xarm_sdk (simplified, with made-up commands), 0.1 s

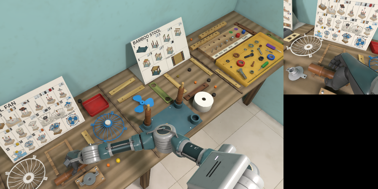R 599 257 62, -12 47 -87, 99 0 -14, 38, tips 14 21 124, 21 73 126, 4 74 126, -12 74 121, -27 76 109. Base. Camera 79 229 1181, 48 -37 -80, -61 -79 0
arm.set_servo_cartesian([599.1, 257.1, 62.4, -171.0, -27.8, 85.8])
arm.set_gripper_position(336)
arm.move_thumb(14.4, 20.5, 124.4)
arm.move_index(20.9, 73.3, 125.6)
arm.move_middle(3.9, 73.6, 125.6)
arm.move_ring(-12.1, 74.2, 121.3)
arm.move_little(-27.3, 75.7, 109.3)
base.move(0.0, 0.0, 0.0)

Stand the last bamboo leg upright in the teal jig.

arm.set_servo_cartesian([600.2, 256.9, 41.9, -171.0, -27.8, 85.8])
arm.move_thumb(14.5, 20.3, 124.4)
arm.move_index(20.9, 73.1, 125.9)
arm.move_ring(-12.1, 74.0, 121.3)
arm.move_little(-27.3, 75.6, 109.3)
base.move(0.0, 0.1, 0.0)
